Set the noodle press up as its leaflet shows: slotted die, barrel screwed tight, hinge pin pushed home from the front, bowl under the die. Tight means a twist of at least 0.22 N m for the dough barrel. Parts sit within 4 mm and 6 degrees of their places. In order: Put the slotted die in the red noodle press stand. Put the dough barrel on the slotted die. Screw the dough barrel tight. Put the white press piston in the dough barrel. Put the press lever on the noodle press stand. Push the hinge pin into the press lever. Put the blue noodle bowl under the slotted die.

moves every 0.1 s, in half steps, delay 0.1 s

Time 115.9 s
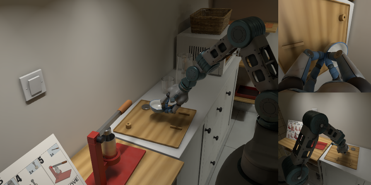C527 R527662519453584527484462591006t500487657i510500658m500512657r488500657e590555464

R488502467506494492500
R475502436514488486500
R466504410519482480500m499482490
R463504397519478477500
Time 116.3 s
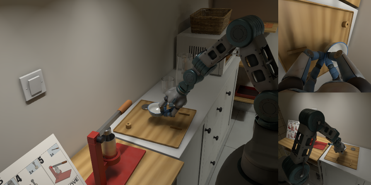C527 R524663510457585530476457587006t500487657i510500658m500512657r488500657e587553460

R462506391515476479500
R464506390512474482500e468492448
R464506390507472485500
R466506390500470490500m499482490
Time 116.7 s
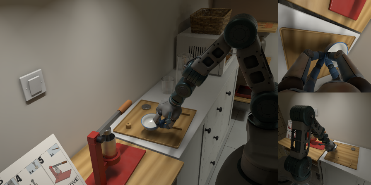C527 R515664484464588532452453574006t500487657i510500658m500512657r488500657e578549446

R468506391496468492500m499482490
R468506394494466495500m499482490
R469506399486466499500m499482490
R472506407480466499500m499482490
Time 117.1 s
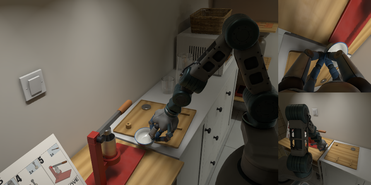C527 R510666464462590521436458564006t500487657i510500658m500512657r488500657e575548442

R474504419476466501500m498482490
R471504425475470502500m498482490
R450510435478476505500m498482490
R428514443483482504500m498482490r519499490e443526510
